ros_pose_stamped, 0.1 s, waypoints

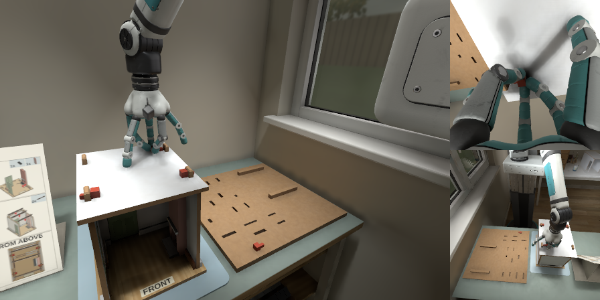R 645 292 253, 4 -2 -100, 88 48 3, 9, tips 0 -13 146, 89 -29 145, 5 8 143, -10 12 146, -89 -29 145. Base. Camera 74 374 469, 82 -43 -36, -45 -89 5
pose: {position: {x: 0.6446, y: 0.2917, z: 0.2533}, orientation: {x: 0.512, y: 0.859, z: 0.001, w: 0.025}}
gripper: {position: 0.0091}
thumb: {thumb_x: 0.0000, thumb_y: -0.0128, thumb_z: 0.1459}
index: {index_x: 0.0890, index_y: -0.0290, index_z: 0.1449}
middle: {middle_x: 0.0047, middle_y: 0.0079, middle_z: 0.1433}
ring: {ring_x: -0.0097, ring_y: 0.0123, ring_z: 0.1465}
little: {little_x: -0.0889, little_y: -0.0287, little_z: 0.1450}
base: {forward: 0.0000, left: 0.0000, turn_left: 0.000}

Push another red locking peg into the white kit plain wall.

pose: {position: {x: 0.6448, y: 0.2851, z: 0.2526}, orientation: {x: 0.512, y: 0.859, z: 0.001, w: 0.025}}
gripper: {position: 0.0000}
thumb: {thumb_x: -0.0010, thumb_y: -0.0048, thumb_z: 0.1419}
index: {index_x: 0.0886, index_y: -0.0290, index_z: 0.1451}
middle: {middle_x: 0.0019, middle_y: 0.0061, middle_z: 0.1417}
ring: {ring_x: -0.0017, ring_y: 0.0003, ring_z: 0.1385}
little: {little_x: -0.0897, little_y: -0.0289, little_z: 0.1448}
base: {forward: 0.0000, left: -0.0002, turn_left: 0.000}
